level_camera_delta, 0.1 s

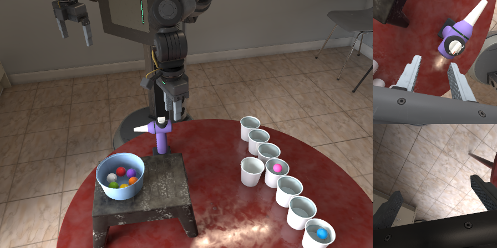R -381 436 987, 0 100 0, 85 0 -52, 110. L -40 541 706, 0 100 0, -50 0 87, 44. Camera 734, 0 64 77, 100 0 0

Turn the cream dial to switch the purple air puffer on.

R500500500 L483497508501520500500
